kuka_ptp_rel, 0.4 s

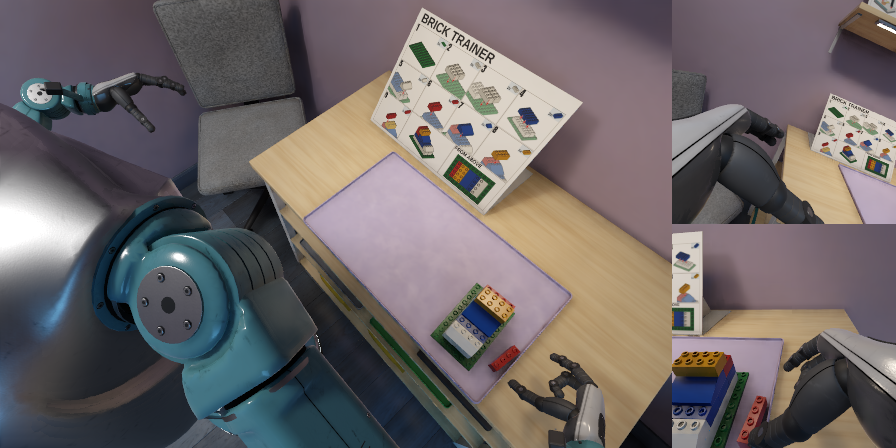R joints -52 55 32 58 -20 50 129, 199 -653 79, 42 54 -73, 79 -62 0, 53, tips 15 0 125, 15 93 125, 7 43 74. L joints -14 33 16 119 95 -53 13, 386 232 220, 5 -91 -41, -100 -2 -8, 96, tips 15 12 123, 21 -106 124, 4 -106 125. Torso joints 359. Base. Camera 22 -382 748, 41 24 -88, 41 -91 -5

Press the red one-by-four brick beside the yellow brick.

R: PTP_REL {A1 5.60, A2 2.47, A3 -4.95, A4 -6.51, A5 -1.88, A6 5.40, A7 -3.62}
R: GRIP(52.6)
